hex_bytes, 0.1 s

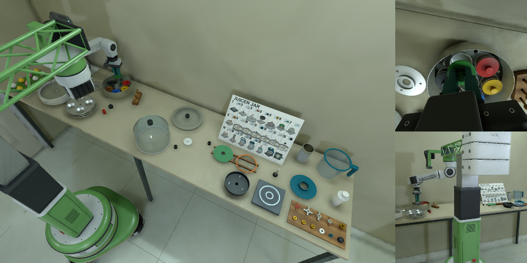R -546 1053 1343, 0 100 0, 99 0 -11, 16. Base. Camera 1977, 3 79 62, 100 -4 0

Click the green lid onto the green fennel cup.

7FE80182B800800800EBB800800800
